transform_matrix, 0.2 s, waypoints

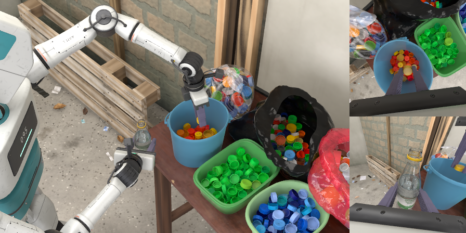R 412 304 118, 3 90 -43, 100 -4 0, 57. L 598 377 182, 14 4 -99, 42 -91 2, 30. Camera 712 -968 1654, -10 67 -74, 99 15 0
right matrix: 0.016 0.999 0.033 0.412 0.425 -0.036 0.904 0.304 0.905 0.000 -0.425 0.118; gripper: 0.057
left matrix: 0.895 0.424 0.137 0.598 0.423 -0.905 0.037 0.377 0.140 0.025 -0.990 0.182; gripper: 0.030

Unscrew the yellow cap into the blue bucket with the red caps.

right matrix: 0.015 0.999 0.031 0.413 0.423 -0.035 0.906 0.304 0.906 0.000 -0.423 0.119; gripper: 0.054
left matrix: 0.895 0.424 0.138 0.598 0.423 -0.905 0.037 0.377 0.140 0.025 -0.990 0.164; gripper: 0.024
